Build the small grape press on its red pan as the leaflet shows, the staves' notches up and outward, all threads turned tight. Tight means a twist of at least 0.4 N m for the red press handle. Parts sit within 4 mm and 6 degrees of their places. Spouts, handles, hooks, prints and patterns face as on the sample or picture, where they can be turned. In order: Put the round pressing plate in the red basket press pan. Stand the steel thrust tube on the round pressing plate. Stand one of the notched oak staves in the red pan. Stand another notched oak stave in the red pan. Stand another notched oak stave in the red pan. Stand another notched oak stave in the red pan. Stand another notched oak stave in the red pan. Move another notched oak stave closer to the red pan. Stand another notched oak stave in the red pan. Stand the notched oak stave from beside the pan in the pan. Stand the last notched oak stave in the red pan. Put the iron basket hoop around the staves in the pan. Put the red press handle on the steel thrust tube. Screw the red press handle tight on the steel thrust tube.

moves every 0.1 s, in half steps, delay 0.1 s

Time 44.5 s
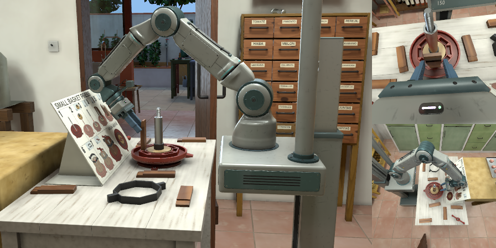C512 R459584615565575491487499401047e486485594

hold
hold
hold
R489490501
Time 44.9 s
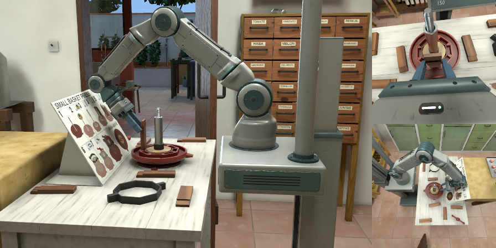C512 R459584615565575491487499401041e486485594

R474476498501500502513
R462456484501498506500
R463442465500496509500
R481444440501496511500
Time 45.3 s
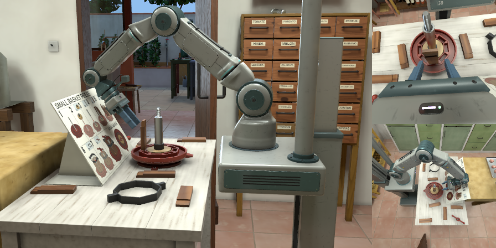C512 R453578614563577492488500401054e486485593

R502460419501496511500
R526492413501494506500
R544522417499494503500
R551550427499496498500
